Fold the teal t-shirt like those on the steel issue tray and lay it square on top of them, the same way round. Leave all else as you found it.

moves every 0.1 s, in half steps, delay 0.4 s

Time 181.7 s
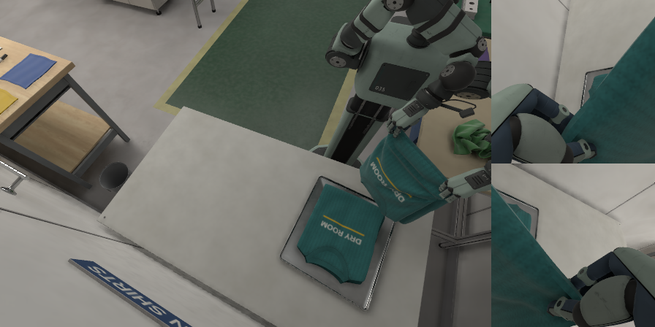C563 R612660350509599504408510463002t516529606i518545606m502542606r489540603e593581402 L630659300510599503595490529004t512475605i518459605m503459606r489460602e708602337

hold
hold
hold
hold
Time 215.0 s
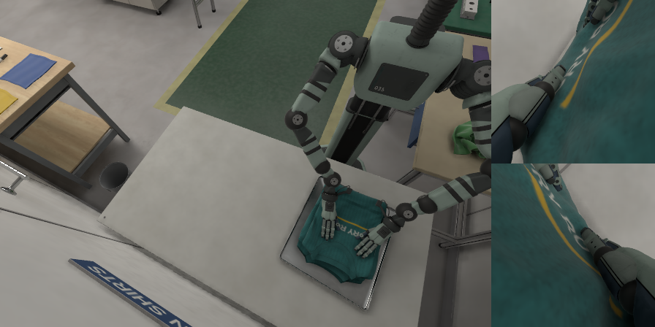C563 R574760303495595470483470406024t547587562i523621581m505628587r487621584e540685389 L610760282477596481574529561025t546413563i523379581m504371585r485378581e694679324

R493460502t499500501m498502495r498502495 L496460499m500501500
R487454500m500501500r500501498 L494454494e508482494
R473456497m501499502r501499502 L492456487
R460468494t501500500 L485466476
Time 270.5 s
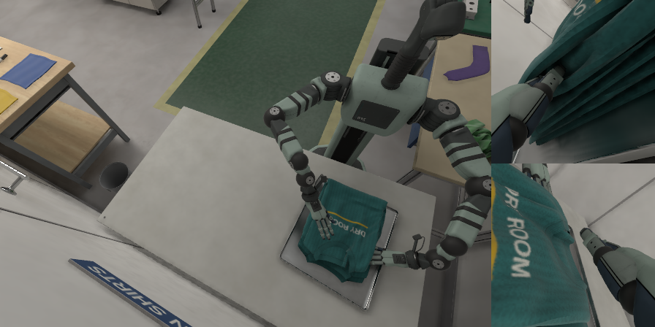C563 R561739301508598481536479409026t547587563i523622580m503629586r485622582e520690395 L618760266473596501596527494025t547413562i522379581m504371586r485378582e691696316

R545504475500494500500
R543504475e534508463
R543504475498496499500e534510463 Lm502505505
R540508478498494499500e533510467 L501502503501500498500
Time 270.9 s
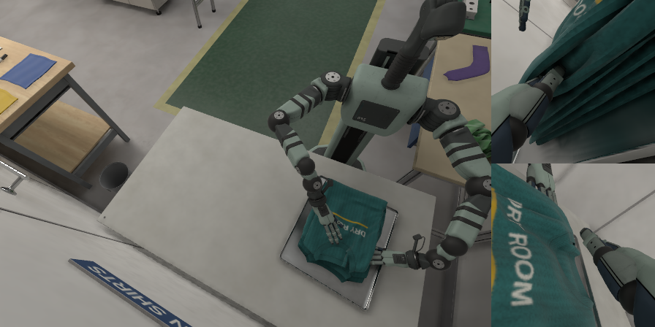C563 R568740296509598481539479410026t547587563i523622580m503629586r485622582e524690390 L618760266473596501596527494025t547413562i522379581m503371586r485378582e691696316

R534514482498494499500
R523528489 Lm501504505
R513538494
R507546498496500499500
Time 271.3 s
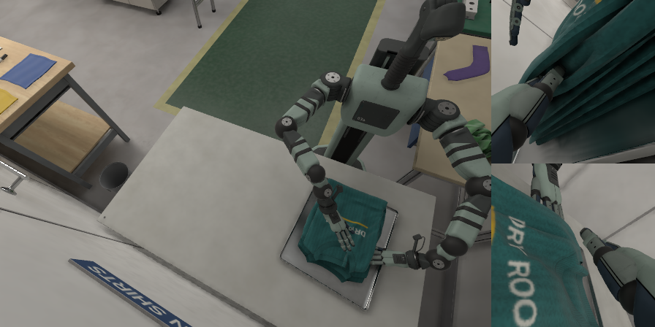C563 R578741290509598482542479412026t547587563i523622580m503629586r485622582e531691382 L618760266473596501596527494025t547413562i522379581m504371586r485378582e691696316

R504546499
R502546501496500499500 Li501500500
R502538501
R501528503
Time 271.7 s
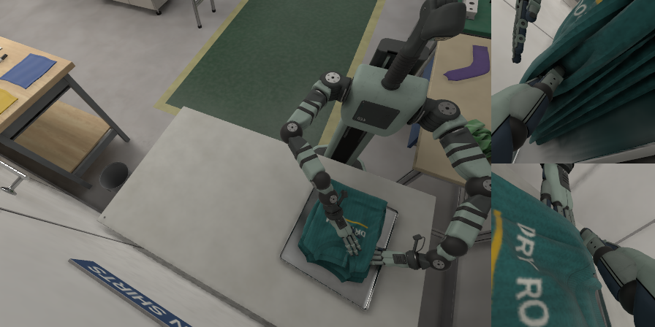C563 R584747287510598482545479413026t547587563i523622580m503629586r485622582e535694378 L618760266473596502596527495025t547413562i522379581m504371586r485378582e691696316

R499518502
R494512504498500499500i500499501m501499501
R488508509498500499500i500498502
R478508514496500499500e487520514 Lm501504504
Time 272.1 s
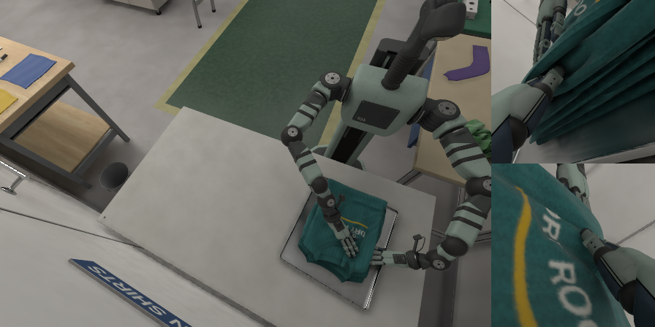C563 R585756286511597479545476414026t547587563i523622580m503629586r485622582e536700378 L618760266473596502596527495025t547413562i522380582m504371586r485378582e691696316

R471508517495500496500i500496504m500498502e479522522
R461506520i500496504m500498502r499499501
R456502523500502500500i500496504
R453500524m499498503
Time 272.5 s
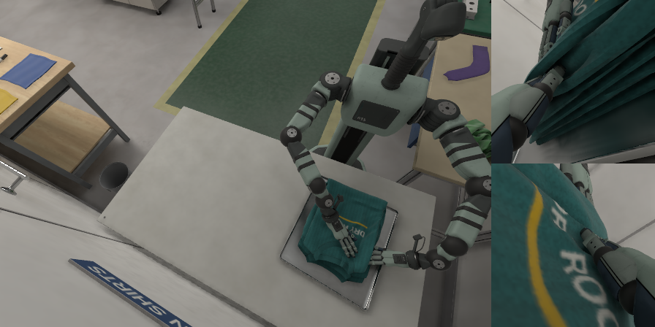C563 R584759287512596476545473415027t547587563i523623579m504630584r485622581e534703381 L618760266473596502596527495025t547413562i523380582m504371586r485378582e691696316

R453498524500502500500m499498502
R456496523500502500500i499498502r501500500 Lm500504504
R456496523502502501500i499499502
R456496523502502501500m499500500
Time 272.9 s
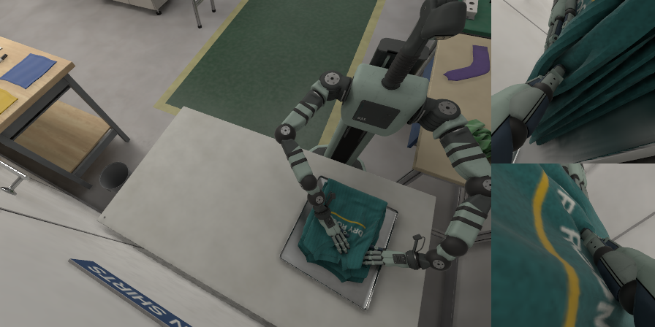C563 R576759290513596474543470415025t547587563i523620581m504629586r485621582e528703387 L618760266473596502596527495025t547413562i523380582m504371586r485378582e691696316

R458496523502502501500i499500500m500501499
R458496523m500502499e483502524
R458496523500502500500i500501499m500501499
R458498523500504500500r499500500
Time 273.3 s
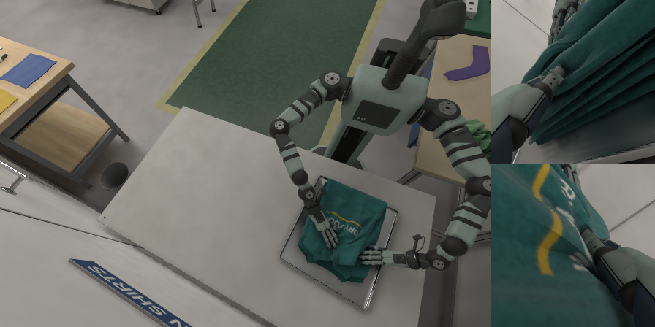C563 R566759295513596474542471414023t547587563i522619583m504627587r485621582e523702393 L618760266473596502596527495025t547413562i523380581m504371586r485378582e691696316

R458496523502504501500
R458496523
R460492522503502499500i500500501
R465484522502504501500
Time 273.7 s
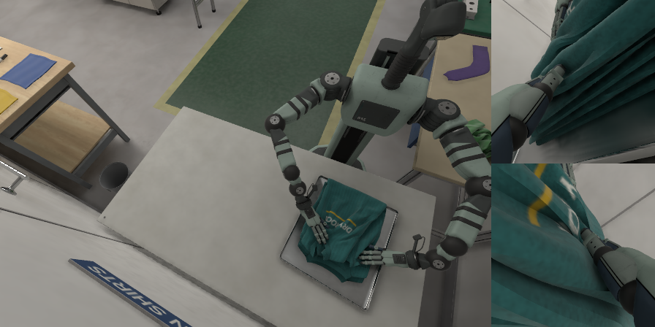C563 R557758300512596474541471414025t547587563i522620582m504629586r486622582e519701399 L618760266473596502596527494025t547413562i523380581m504371586r485378582e691696316

R471474522502506501500
R483466519504506501500i500499500
R490460516504508501500i500501499
R500458513506508502500i500500499
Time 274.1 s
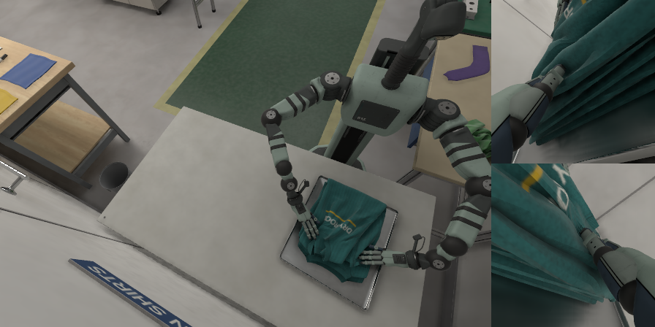C563 R549757304512596475540472413025t547587563i522621581m504629585r485622582e516700403 L618760266473596502596527494025t547413562i523380581m504371586r485378582e691696316

R507456509506508502500e499480496
R511458506504508501500e501484492
R511462506504508501500e502484494 Lm501503504
R507472505
